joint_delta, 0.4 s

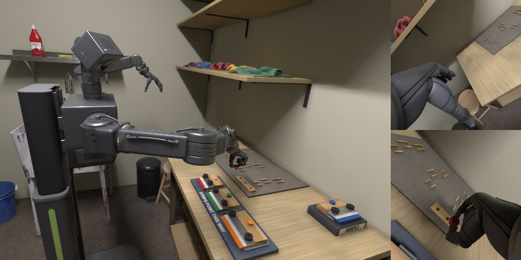R joints 92 38 -102 89 59 -57 61, 633 -159 104, 1 0 -100, 100 4 1, 8, tips 15 25 90, 15 52 92, 5 37 53, -8 35 48, -18 34 43. L joints 39 119 -16 109 114 -69 10, 378 449 372, 0 0 -100, -100 0 0, 81, tips 13 10 103, 18 -89 104, 3 -90 105, -11 -90 102, -24 -88 86. Torso joints 670. Base. Camera 95 -868 559, 39 87 -31, 92 -39 6

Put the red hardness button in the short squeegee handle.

R489550476706399427663492t500504499i501494498m500500500r499501499l500499500 L495500507496501497500500 T498 B500500500
